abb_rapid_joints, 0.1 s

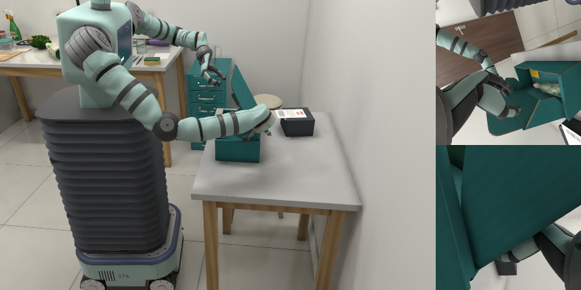R joints 46 23 -18 61 111 -77 -86, 601 -95 825, 45 38 -81, -26 92 29, 32, tips 12 17 105, 18 62 105, 3 61 105. L joints 41 58 -43 132 73 -47 -58, 433 68 953, 79 -33 -52, 46 88 13, 30, tips 13 -18 104, 18 -60 105, 4 -61 105. Torso joints 241. Base. Camera 445 -1207 1420, -2 86 -51, 100 1 -1
T_ROB_R: MoveAbsJ [46.1,23.2,-17.8,61.5,111.1,-77.4,-86.0], vmax, fine, tool0;
T_ROB_R: g_MoveTo 31.9;
T_ROB_R: Set_thumb [12.4,17.0,105.0];
T_ROB_R: Set_index [18.0,61.8,105.4];
T_ROB_R: Set_middle [3.5,61.2,104.8];
T_ROB_L: MoveAbsJ [40.6,58.3,-42.8,131.6,72.9,-46.7,-57.7], vmax, fine, tool0;
T_ROB_L: g_MoveTo 29.8;
T_ROB_L: Set_thumb [12.7,-18.0,104.3];
T_ROB_L: Set_index [18.2,-60.3,105.2];
T_ROB_L: Set_middle [3.6,-60.5,105.4];
Set_torso [240.5];
Set_base [0.0,0.0,0.0];

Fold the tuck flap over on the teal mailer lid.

T_ROB_R: MoveAbsJ [46.0,23.3,-17.9,61.9,110.9,-77.3,-85.7], vmax, fine, tool0;
T_ROB_R: Set_thumb [12.4,17.1,105.0];
T_ROB_R: Set_index [18.3,61.5,105.4];
T_ROB_R: Set_middle [3.6,60.8,104.8];
T_ROB_L: MoveAbsJ [43.5,61.2,-44.0,131.3,81.5,-45.4,-70.9], vmax, fine, tool0;
T_ROB_L: g_MoveTo 29.5;
T_ROB_L: Set_thumb [12.6,-18.1,104.3];
T_ROB_L: Set_index [18.2,-59.8,105.7];
T_ROB_L: Set_middle [2.7,-61.3,105.4];
Set_torso [239.5];
